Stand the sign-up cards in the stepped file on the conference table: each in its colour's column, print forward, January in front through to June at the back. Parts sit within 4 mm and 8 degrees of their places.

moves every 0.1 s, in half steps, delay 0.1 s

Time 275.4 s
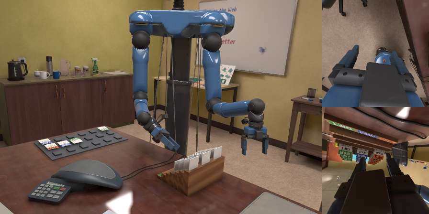C515 R515629540569550447530547583060e469594651 L617632536505599491401504489094e581592611

R369508537476454565500
R366510537478454567500
R365512536481454569500
R364512533488452570500
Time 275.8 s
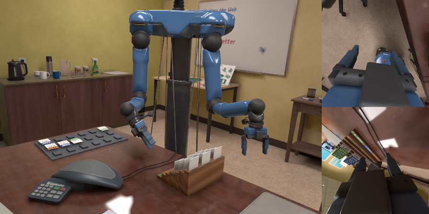C515 R486631549555573458473562574060e468594652 L617632536505599491401504489094e581592611

R363510532493450571500
R361508533499448568500
R360508535505446568500
R360508535515444565500
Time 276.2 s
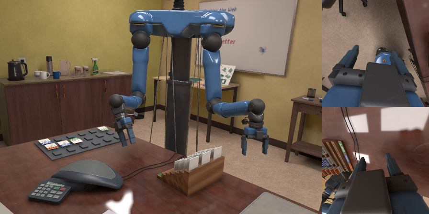C515 R460633555529590469427542554060e466593649 L617632536505599491401504489094e581592611

R362506536523444561500
R361506538531444555500
R361506538538446548500
R362504539546446542500
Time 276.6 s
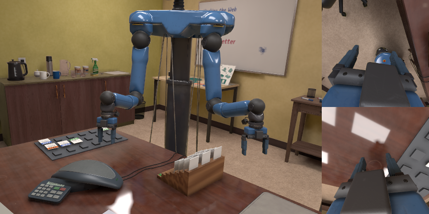C515 R426635564491599492401493514060e461592640 L617632536505599491401504489094e581592611

R364502540554444532500
R365502541561444523500
R367504543566444514500
R372504539563444504500
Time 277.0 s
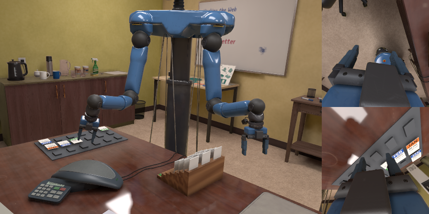C515 R400636572470593519407476472060e455589631 L617632536505599491401504489094e581592611

R383506535557450496500
R410516526541468494500
R442524518522486495500
R471520508510496497500
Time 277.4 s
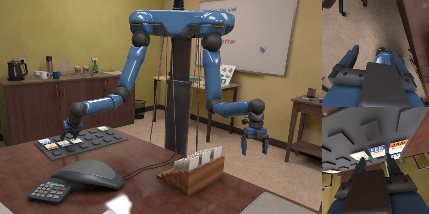C515 R374639581461581544423498436060e441580619 L617632536505599491401504489094e581592611

R492512501
R500506500
hold
hold
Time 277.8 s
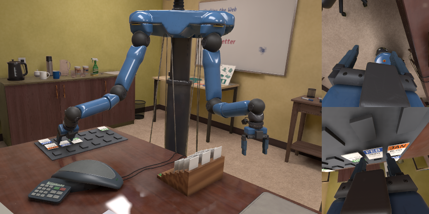C515 R371641581461580546424500435060e440580618 L617632536505599491401504489094e581592611

hold
R502502501
R503504502
R503510502
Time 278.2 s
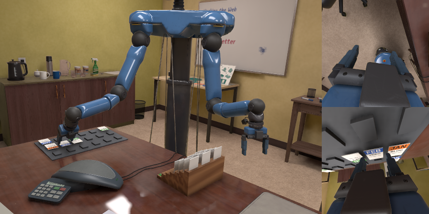C515 R372642582461580546424500435060e440580619 L617632536505599491401504489094e581592611

R502516501
R500518500
R500514500500500500489
R500510500
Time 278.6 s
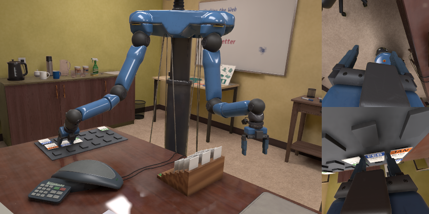C515 R372646582461580546424500435060e440579618 L617632536505599491401504489094e581592611

hold
hold
hold
hold
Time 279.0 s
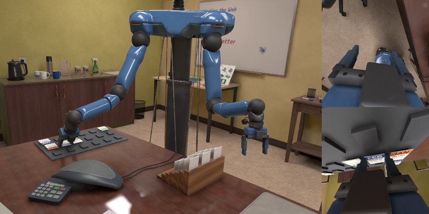C515 R372646582461580546424500435053e440579618 L617632536505599491401504489094e581592611

hold
R500500500500500500495
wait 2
R500488500
R507476498497500498500
R537466486489498491500
R574458471481498485500
